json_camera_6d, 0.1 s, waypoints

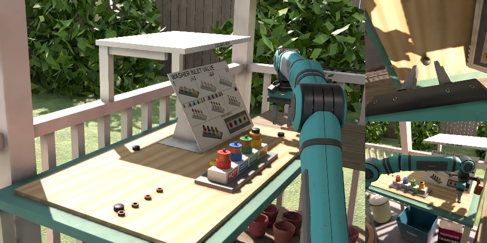R 362 2 1676, -2 96 27, -87 -15 47, 42. Base. Camera 517, 2 -96 -27
{"arm": {"position": [0.362, 0.002, 1.676], "rotation": [-0.496, 0.220, -0.840, -0.868, -0.153, 0.473], "gripper": 0.042}, "base": [0.000, 0.000, 0.000]}

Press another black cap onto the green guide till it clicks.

{"arm": {"position": [0.362, 0.002, 1.676], "rotation": [-0.496, 0.235, -0.836, -0.868, -0.153, 0.473], "gripper": 0.042}, "base": [0.000, 0.000, 0.000]}
